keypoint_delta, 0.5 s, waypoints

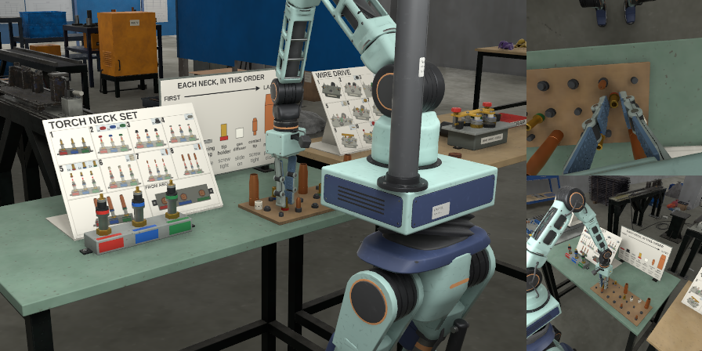R 58 541 1678, 0 100 0, -65 0 -76, 23. Base. Camera 586, 0 28 96, 100 0 0

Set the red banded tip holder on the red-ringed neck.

R499502500487500482517500518 B500500500
